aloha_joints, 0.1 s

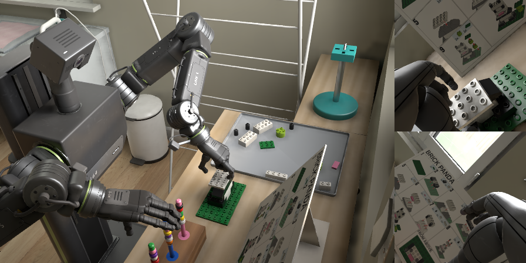R joints 147 78 -111 115 101 -62 17, 471 -281 286, 31 14 -94, 85 40 34, 81, tips 13 -10 103, 18 89 104, 3 90 105, -11 90 102, -24 88 86. L joints 131 31 -122 128 72 -62 99, 456 67 84, 1 -3 -100, -100 3 -1, 39, tips 13 -5 96, 13 -75 97, 5 -38 58, -9 -34 51, -19 -34 46. Torso joints 506. Base. Camera 771 -652 854, -36 70 -61, 91 40 -8
[2.291, 0.544, -2.132, 2.233, 1.262, -1.085, 1.736, 0.48, 0.013, -0.005, 0.096, 0.013, -0.075, 0.097, 0.005, -0.038, 0.058, -0.009, -0.034, 0.051, -0.019, -0.034, 0.046, 2.572, 1.357, -1.935, 2.007, 1.764, -1.074, 0.294, 1.00, 0.013, -0.010, 0.103, 0.018, 0.089, 0.104, 0.003, 0.090, 0.105, -0.011, 0.090, 0.102, -0.024, 0.088, 0.086, 0.506, 0.000, 0.000, 0.000]

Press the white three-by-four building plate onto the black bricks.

[2.319, 0.546, -2.135, 2.287, 1.271, -1.099, 1.771, 0.48, 0.013, -0.005, 0.096, 0.013, -0.075, 0.097, 0.005, -0.037, 0.061, -0.009, -0.035, 0.053, -0.018, -0.033, 0.048, 2.571, 1.356, -1.936, 2.006, 1.764, -1.073, 0.293, 1.00, 0.013, -0.010, 0.103, 0.018, 0.089, 0.104, 0.003, 0.090, 0.105, -0.011, 0.090, 0.102, -0.024, 0.088, 0.086, 0.506, 0.000, 0.000, 0.000]
